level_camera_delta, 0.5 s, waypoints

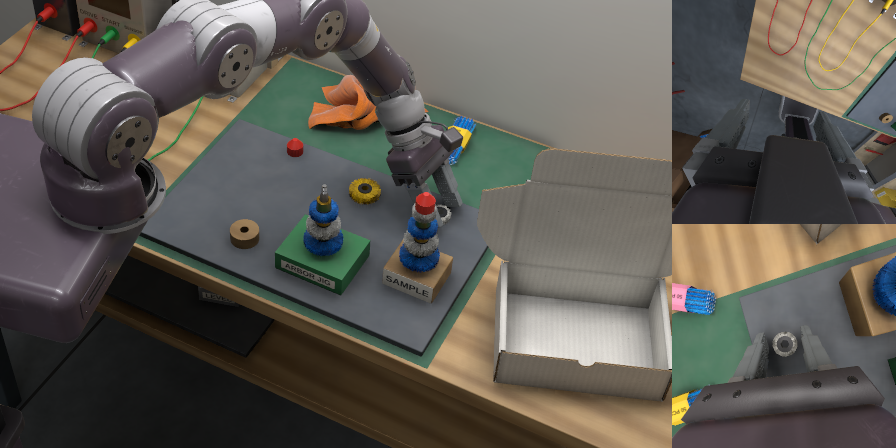R 193 1197 1218, 41 87 -29, -58 0 -82, 47. L -537 912 1419, 0 100 0, 96 0 -29, 94. Base. Camera 1229, 2 71 70, 100 -3 0

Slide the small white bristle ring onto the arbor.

R500499500500500500480 L500500500 B500500500
